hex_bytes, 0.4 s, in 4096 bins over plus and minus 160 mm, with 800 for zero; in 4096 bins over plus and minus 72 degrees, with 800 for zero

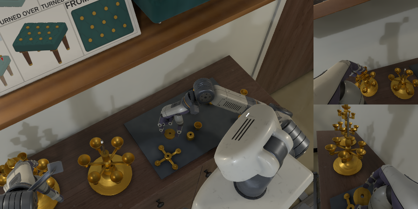R 55 1179 678, -9 90 -43, -97 1 22, 27, tips 16 13 124, 15 66 125, 6 45 63, -10 43 56, -22 42 51. L -269 830 335, 25 94 23, 68 0 -73, 96, tips 15 12 123, 21 -106 124, 4 -106 125, -13 -107 122, -28 -104 102. Base. Camera 1351, 1 83 56, 100 -1 0

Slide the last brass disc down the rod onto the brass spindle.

AC4B4F6C58197FD7D4DFD800800800800800800800800800800800800800800800800800800800800800000800800800800800800800800800800800800800800800800800800
